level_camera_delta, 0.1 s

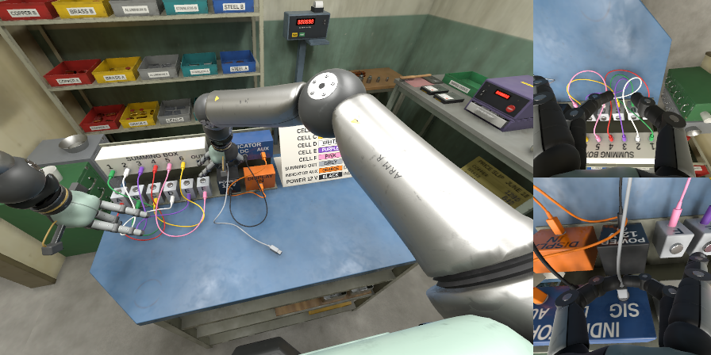R -144 532 561, -6 94 32, -98 0 -20, 1, tips 0 -11 129, 23 94 136, 0 7 131, -23 96 134. L -415 480 284, 0 98 21, -100 1 -1, 24, tips 0 22 144, 23 -101 131, 0 -20 147, -23 -102 129. Base. Camera 1515, 0 72 69, 100 0 0

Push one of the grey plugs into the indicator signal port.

R499498507501496500499t500507496i500495503m500488493r500493505 L500500500500500500501t500501500i500498498m500500500r500500501 B500500500
